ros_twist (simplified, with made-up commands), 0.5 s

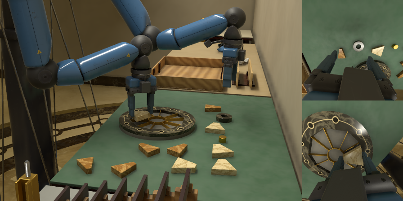R 330 30 61, 0 0 -100, -70 -72 0, 58. L 588 249 146, 0 0 -100, 0 -100 0, 94. Base. Camera 807 -1057 487, -36 88 -31, 93 38 1

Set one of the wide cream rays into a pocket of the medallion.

right_twist: {linear: {x: 0.002, y: -0.001, z: -0.033}, angular: {x: 0.00, y: 0.00, z: 0.00}}
right_gripper: {position: 0.046}
left_twist: {linear: {x: 0.000, y: 0.000, z: 0.000}, angular: {x: 0.00, y: 0.00, z: 0.00}}
left_gripper: {position: 0.094}
cmd_vel: {linear: {x: 0.000, y: 0.000}, angular: {z: 0.000}}
